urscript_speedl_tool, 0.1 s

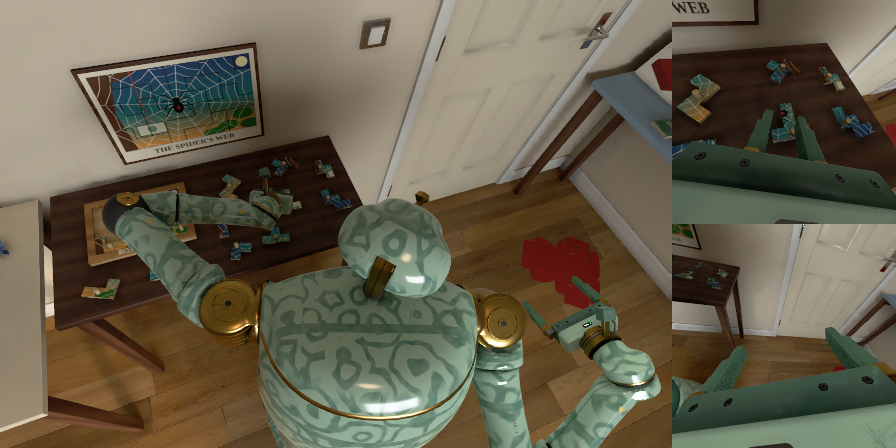R 563 785 316, -18 43 88, 84 -40 37, 110. L -85 943 667, 9 65 76, 99 0 -11, 32. Base. Camera 1035, 8 85 52, 100 -9 0

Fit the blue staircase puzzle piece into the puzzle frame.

speedl(in_tool([0.000, 0.000, 0.000, 0.00, 0.00, 0.00]), a=5) # right
rq_move(0) # right
speedl(in_tool([0.051, 0.147, 0.064, -0.78, 0.03, 0.64]), a=5) # left
rq_move(182) # left
set_base([0.000, 0.000, 0.00])
